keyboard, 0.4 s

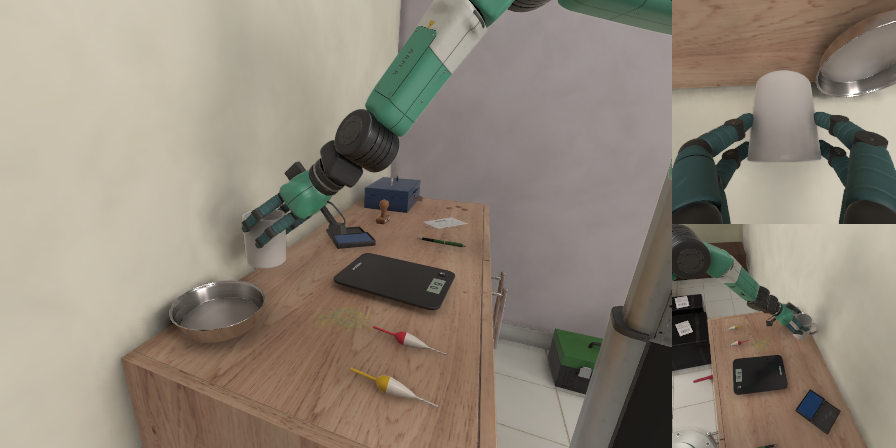R -124 200 581, -68 65 33, -44 0 -90, 62, tips 19 -39 147, 18 39 146, -18 43 147, -18 -45 147. Camera 337, 0 31 95, 100 -1 0

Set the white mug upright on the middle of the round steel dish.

> a39 f3 s71 e5 x15
